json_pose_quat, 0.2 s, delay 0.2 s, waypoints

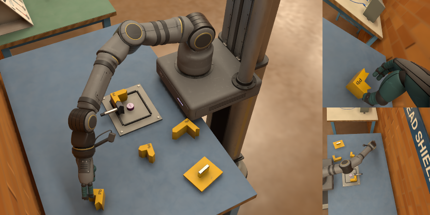R 582 306 77, 0 0 -100, 46 89 0, 42, tips 13 12 104, 18 66 105, 4 67 105. Base. Camera 624 869 1082, -28 -57 -77, -90 44 0
{"arm": {"position": [0.582, 0.306, 0.077], "rotation": [0.000, -0.239, -0.971, 0.000], "gripper": 0.042, "thumb": [0.013, 0.012, 0.104], "index": [0.018, 0.066, 0.105], "middle": [0.004, 0.067, 0.105]}, "base": [0.000, 0.000, 0.000]}

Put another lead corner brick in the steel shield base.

{"arm": {"position": [0.583, 0.305, 0.073], "rotation": [0.000, -0.234, -0.972, 0.000], "gripper": 0.032, "thumb": [0.013, 0.017, 0.104], "index": [0.018, 0.061, 0.105], "middle": [0.004, 0.062, 0.105]}}
